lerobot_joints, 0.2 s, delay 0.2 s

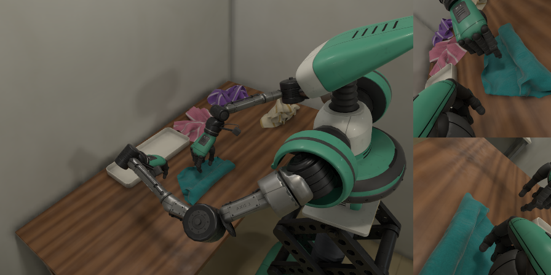R joints 74 24 -78 90 79 -56 -21, 483 70 825, 0 -1 -100, 17 99 -1, 23, tips 15 21 124, 15 74 125, 6 44 74, -10 40 66, -21 39 60. L joints 59 42 -38 71 91 -88 -73, 562 245 857, 2 -1 -100, -4 100 -1, 23, tips 15 -20 124, 15 -73 126, 6 -44 74, -10 -40 66, -22 -39 59. Torso joints 222. Base. Camera -70 814 1708, 46 -63 -62, -83 -56 -4
{"right_j1.pos": 73.6, "right_j2.pos": 24.3, "right_j3.pos": -78.0, "right_j4.pos": 90.2, "right_j5.pos": 79.2, "right_j6.pos": -56.4, "right_j7.pos": -20.6, "right_grip.pos": 24, "right_thumb_x.pos": 15.2, "right_thumb_y.pos": 20.5, "right_thumb_z.pos": 124.3, "right_index_x.pos": 15.3, "right_index_y.pos": 73.5, "right_index_z.pos": 125.1, "right_middle_x.pos": 6.3, "right_middle_y.pos": 43.7, "right_middle_z.pos": 74.2, "right_ring_x.pos": -10.0, "right_ring_y.pos": 40.0, "right_ring_z.pos": 65.6, "right_little_x.pos": -21.5, "right_little_y.pos": 39.0, "right_little_z.pos": 59.8, "left_j1.pos": 59.2, "left_j2.pos": 41.6, "left_j3.pos": -38.1, "left_j4.pos": 71.3, "left_j5.pos": 91.0, "left_j6.pos": -88.1, "left_j7.pos": -72.6, "left_grip.pos": 24, "left_thumb_x.pos": 15.1, "left_thumb_y.pos": -20.0, "left_thumb_z.pos": 124.0, "left_index_x.pos": 14.9, "left_index_y.pos": -73.1, "left_index_z.pos": 125.5, "left_middle_x.pos": 6.2, "left_middle_y.pos": -43.6, "left_middle_z.pos": 74.2, "left_ring_x.pos": -9.9, "left_ring_y.pos": -40.2, "left_ring_z.pos": 66.0, "left_little_x.pos": -21.5, "left_little_y.pos": -39.5, "left_little_z.pos": 59.3, "t1.pos": 222.3, "forward.pos": 0.0, "left.pos": 0.0, "turn_left.pos": 0.0}

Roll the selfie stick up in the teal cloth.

{"right_j1.pos": 73.0, "right_j2.pos": 28.8, "right_j3.pos": -76.8, "right_j4.pos": 92.5, "right_j5.pos": 79.1, "right_j6.pos": -56.2, "right_j7.pos": -19.6, "right_grip.pos": 24, "right_thumb_x.pos": 15.4, "right_thumb_y.pos": 20.6, "right_thumb_z.pos": 124.3, "right_index_x.pos": 15.3, "right_index_y.pos": 73.9, "right_index_z.pos": 125.3, "right_middle_x.pos": 5.7, "right_middle_y.pos": 43.7, "right_middle_z.pos": 74.0, "right_ring_x.pos": -10.1, "right_ring_y.pos": 40.0, "right_ring_z.pos": 65.4, "right_little_x.pos": -21.0, "right_little_y.pos": 39.8, "right_little_z.pos": 59.5, "left_j1.pos": 59.6, "left_j2.pos": 38.3, "left_j3.pos": -39.6, "left_j4.pos": 72.9, "left_j5.pos": 89.6, "left_j6.pos": -88.0, "left_j7.pos": -71.3, "left_grip.pos": 24, "left_thumb_x.pos": 14.4, "left_thumb_y.pos": -20.7, "left_thumb_z.pos": 124.7, "left_index_x.pos": 14.7, "left_index_y.pos": -73.1, "left_index_z.pos": 125.5, "left_middle_x.pos": 6.1, "left_middle_y.pos": -43.5, "left_middle_z.pos": 74.7, "left_ring_x.pos": -9.9, "left_ring_y.pos": -40.2, "left_ring_z.pos": 66.1, "left_little_x.pos": -21.3, "left_little_y.pos": -39.5, "left_little_z.pos": 59.4, "t1.pos": 222.3, "forward.pos": -0.1, "left.pos": 0.0, "turn_left.pos": 0.0}
